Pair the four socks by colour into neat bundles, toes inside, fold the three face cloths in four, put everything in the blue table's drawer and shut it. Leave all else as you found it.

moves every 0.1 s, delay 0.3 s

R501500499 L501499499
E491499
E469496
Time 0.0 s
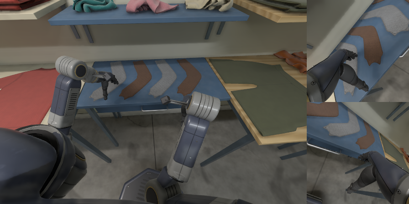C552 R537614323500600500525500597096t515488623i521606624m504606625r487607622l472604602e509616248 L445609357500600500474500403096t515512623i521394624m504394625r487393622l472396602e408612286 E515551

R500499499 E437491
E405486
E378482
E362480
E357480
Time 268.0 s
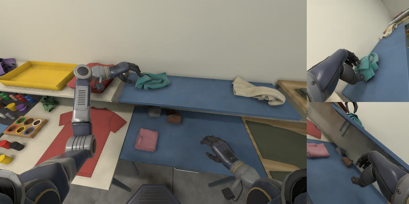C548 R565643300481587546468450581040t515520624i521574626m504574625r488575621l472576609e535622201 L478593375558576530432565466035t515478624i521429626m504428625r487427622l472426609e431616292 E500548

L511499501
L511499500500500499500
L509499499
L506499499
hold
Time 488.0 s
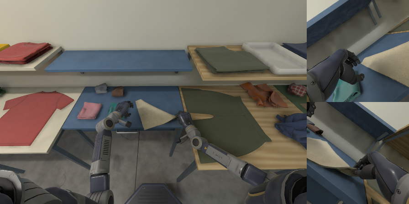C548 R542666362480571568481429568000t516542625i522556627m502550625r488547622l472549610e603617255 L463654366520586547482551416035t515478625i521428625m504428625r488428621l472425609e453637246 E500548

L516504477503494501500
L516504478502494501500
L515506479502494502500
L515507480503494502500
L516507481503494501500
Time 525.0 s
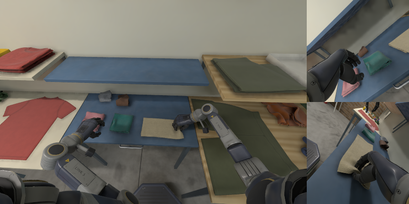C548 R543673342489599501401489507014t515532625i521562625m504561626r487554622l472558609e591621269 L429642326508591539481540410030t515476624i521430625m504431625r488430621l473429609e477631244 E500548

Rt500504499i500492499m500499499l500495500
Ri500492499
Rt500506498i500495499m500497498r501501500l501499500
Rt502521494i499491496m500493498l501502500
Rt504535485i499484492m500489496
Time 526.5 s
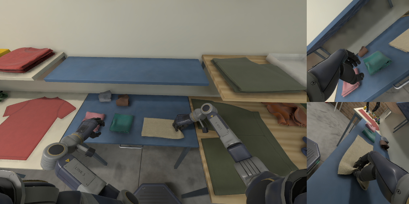C548 R542672342490600501401490506001t517539624i525556626m505555626r488549621l473551609e591621269 L429642326508592539481540410030t515476624i521430625m504431625r488430621l473429609e476631244 E500548

R486485500505500495500i497479490
R484486500505500495500
R482486500505500495500
R482488499505500494500
R481491500504500494500
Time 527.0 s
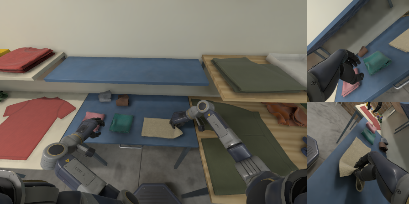C548 R537664343498600507400497506001t516540624i522557626m505555625r488549621l473551609e592620270 L429642326508592539481540410030t515476624i521430625m504431625r488430621l473429609e477631244 E500548

R480492500503500494500
R480493500503499494500
R479495501502499493500
R478496501502500493500
R478496500501500493500
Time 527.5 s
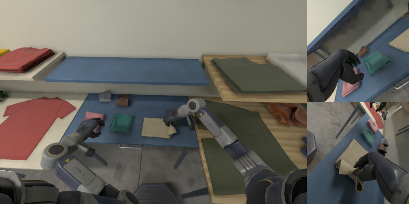C548 R527659343508598515400508506001t516540624i523556626m505555625r488549621l473551609e590618275 L429642326508592539481540410030t515476624i521430625m504431625r488430621l473429609e477631244 E500548

R479497500500500493500
R479500501500500493500
R479503501500500493500
R480504501499500493500
R480506501498501493500
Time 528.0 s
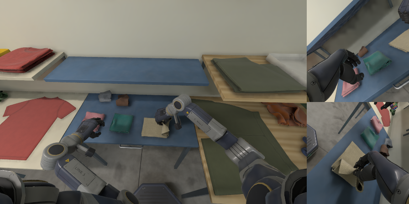C548 R516657344521596517402521505001t516540624i523556625m505555625r488549621l473551609e585614286 L429642326508592539481540410030t515476624i521430625m504431625r488430621l473429609e477631244 E500548

R480507502498501493500
R480507501498501494500
R480507501497501494500
R481509501496501493500
R482511501496501493500
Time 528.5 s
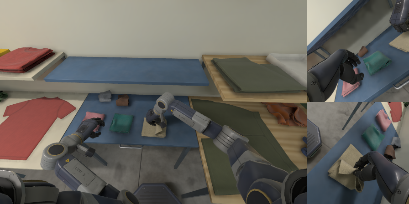C548 R505660345535593514406534505001t516540624i523556625m505555625r488549621l473551609e574609296 L429642325508592539481540410030t515476624i521430625m504431625r488430621l473429609e477631244 E500548

R483511501495502494500
R485511501495503494500
R488510501495503495500
R492509501496502495500
R495506500497502497500
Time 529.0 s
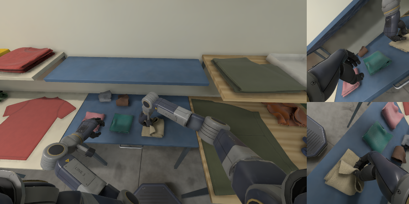C548 R495665346546588505411546504001t516540624i523556625m505555625r488549621l473551609e559604304 L429642325508592539481540410030t515476624i521430625m504431625r488430621l473429609e477631244 E500548

R497503499498501498500
hold
hold
hold
hold
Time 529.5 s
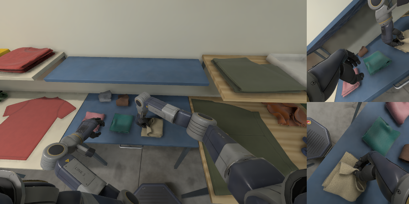C548 R491669347553584497416554504001t516540624i523556625m505555625r488549621l473551609e547601306 L429642325508592539481540410030t515476624i521430625m504431625r488430621l473429609e477631244 E500548

R501500499
R502500499
hold
R501500499
hold
hold
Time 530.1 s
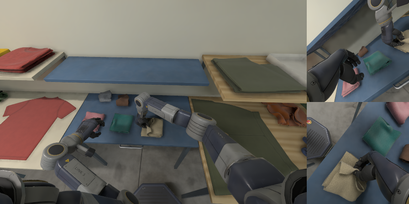C548 R491669347554584497416554504001t516540624i523556625m505555625r488549621l473551609e548601306 L429642325508592539481540410030t515476624i521430625m504431625r488430621l473429609e477631244 E500548

R500499499500501503500t504537480m500490495r500501500
R499499499501501506500t502524488i498488494m500496497r499506501l499505501
R499499499501500507500t500501498i498503499m499507500r500511500l499514501
R498499499501500506500t499486500i498512500m500514500r500521501l499518500
R497498499500500506500t499483501i498512500m500514501r500516500l500513499
R497498499500501507500t499483501i499511500m500511501r500509500l501507499
R497499499501501507500t500493500i500504500m500503500r500502499l501504500
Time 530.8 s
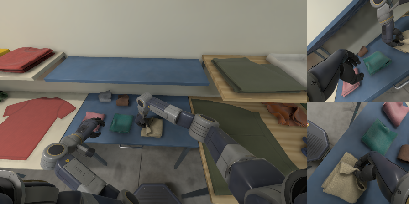C548 R490669347547588497412547505003t516540624i522558625m504557624r487554622l472557610e551603305 L429642325508592539481540410030t515476624i521430625m504431625r488430621l473429609e477631244 E500548

R496498499501500507500t500499500
R496498500501500507500t500502500i501499500
R496499499500500506500m500499500
R495499499500500506500t500501500i500499500
R494498500501500507500
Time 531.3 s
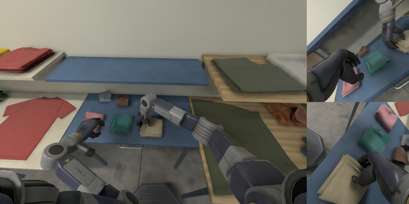C548 R488669347536593498407536506032t515523624i521570625m504570625r487569621l473571610e555606303 L429642325508592539481540410030t515476624i521430625m504431625r488430621l473429609e477631244 E500548

R494498500501500507500
R494499499500500507500
R493499500500500507500
R493499500501500506500
R492499500501500506500
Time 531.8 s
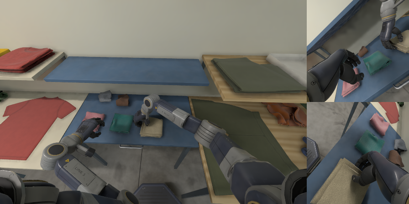C548 R484669347524597499403524506030t515524624i521569625m504569625r487570621l473572610e557608301 L429642325508592539481540410030t515476624i521430625m504431625r488430621l473429609e477631244 E500548

R492499499500500506500
R495499499500500504500
hold
hold
hold
